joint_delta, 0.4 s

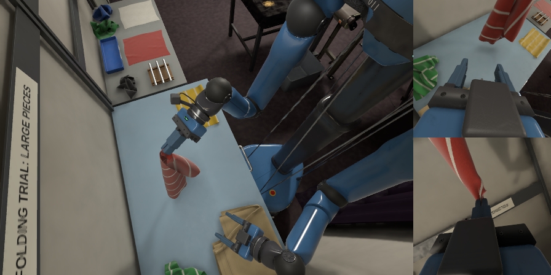R joints -8 15 136 4 -85 -164, 595 -133 1290, 90 18 -40, -7 96 28, 3. L joints 11 9 109 51 -93 -56, 552 134 1094, 39 -72 -58, -87 -50 2, 64. Torso joints 797. Base. Camera 579 112 1826, -17 -37 -91, -86 50 -4

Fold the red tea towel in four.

R500500500501500499499 L489595290572487335505 B500500500
